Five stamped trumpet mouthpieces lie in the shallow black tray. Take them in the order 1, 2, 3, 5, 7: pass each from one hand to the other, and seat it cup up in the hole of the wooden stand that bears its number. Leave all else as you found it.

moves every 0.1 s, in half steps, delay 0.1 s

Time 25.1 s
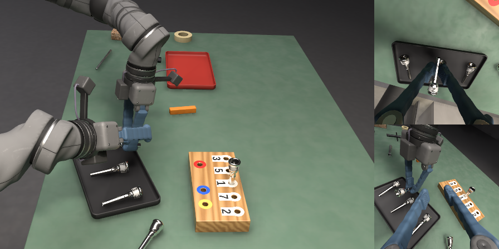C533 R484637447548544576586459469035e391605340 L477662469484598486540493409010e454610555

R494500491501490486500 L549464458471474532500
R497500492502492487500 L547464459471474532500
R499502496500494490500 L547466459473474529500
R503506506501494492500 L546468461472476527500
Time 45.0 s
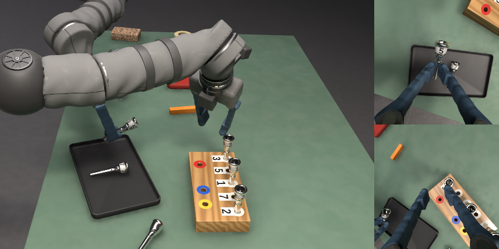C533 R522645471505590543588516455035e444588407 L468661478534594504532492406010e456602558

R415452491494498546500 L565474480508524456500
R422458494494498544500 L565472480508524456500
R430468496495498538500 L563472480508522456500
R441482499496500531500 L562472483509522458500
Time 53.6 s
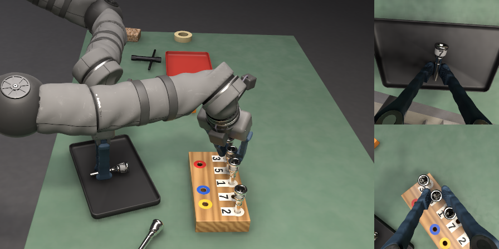C533 R535659463522587545589500455032e441598406 L462677461500600500528500404013e453615544

hold
hold
hold
hold
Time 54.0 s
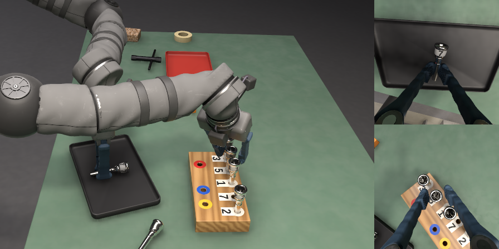C533 R535659463522587545589500455035e441598406 L462677461500600500528500404011e453615544

hold
R500494498 L500492500
R497484496 L500480500
R495470493e502482479 L504464499501500496500
R492456487500500502500 L511446496504502489500
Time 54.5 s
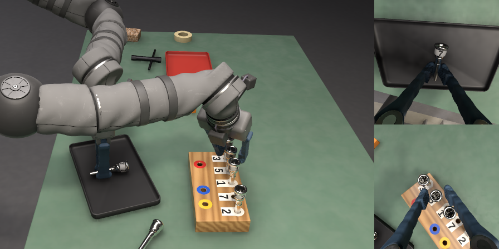C533 R534658463522587545589500455035e441597405 L462676461500600500528500404010e453614544

R483454485499500506500 L521440492507506482500
R472458483500500512500 L530442488509510472500
R460464481504500520500 L538452487512512465500e518460464
R445466478505500526500 L544460486515514459500
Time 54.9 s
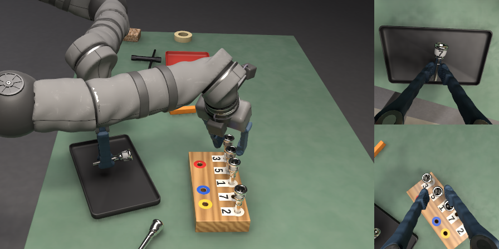C533 R532651461520587544589502455035e441594400 L465667460509600503526500403010e457607542

R429464470506500533500 L546466485516514456500
R417458466505498540500 L548468483516516454500
R408454462506498546500 L548470483516516454500
R402452463507498548500 L548470483516516454500
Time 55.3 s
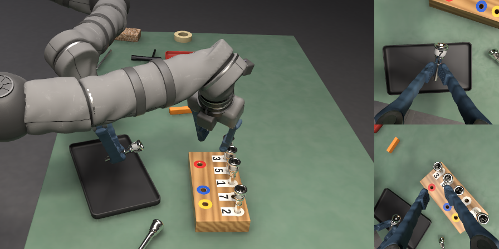C533 R521645456506588547587518455035e440591394 L473661458533594509518503402010e459601535

R404456463507500548500 L548470483514514455500e501488461
R412460465506500544500 L548468483514514453500
R424470475505498538500 L544470484514514455500
R436482483505498530500 L542470484515514459500
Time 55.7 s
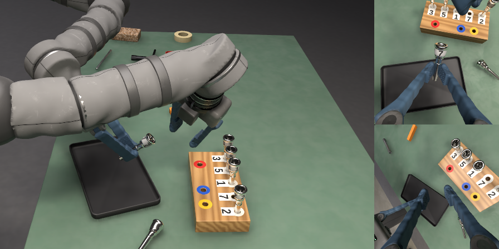C533 R506638451484585551580541456035e439589387 L481656455557581513511508401010e459598529

R450494493504498522500 L534476486512512465500
R465502498503498516500 L524484489508508476500
R480504504 L515490493505506485500
R491504504
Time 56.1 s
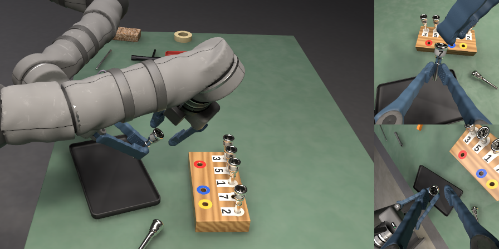C533 R497635448472581553574553458035e437589383 L487652453574566513506513401010e459597524

hold
hold
hold
R497506505
R496512509
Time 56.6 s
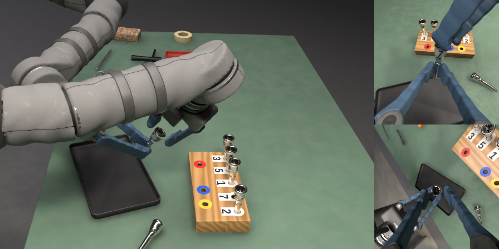C533 R496636449470580553573554458035e437589384 L488651452576564513505514401010e459597524

R490520514
R489524516500502500500
R489526516
R492522514
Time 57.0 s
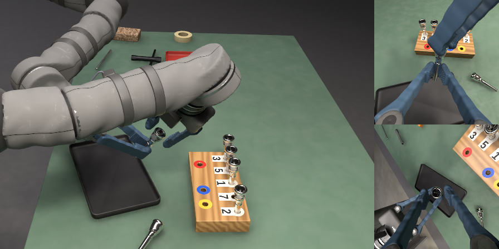C533 R494639451470580553573554458035e437591384 L488651452576564513505514401010e459597524

R496514509
hold
hold
R500500500500500500465
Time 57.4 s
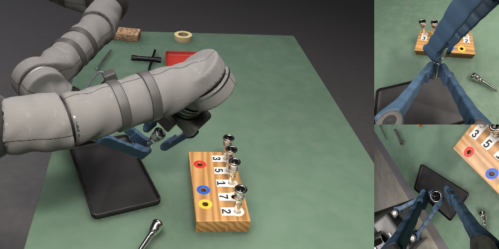C533 R493641453471580553572555458035e437593383 L488651452576564513505514401010e459597524

hold
hold
hold
hold
hold
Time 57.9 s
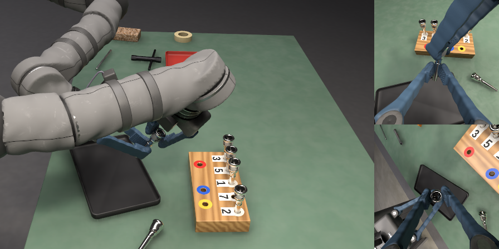C533 R493641453471580553572555458021e437593384 L488651452576564513505514401010e459597524

hold
hold
L500500500498500500513
hold
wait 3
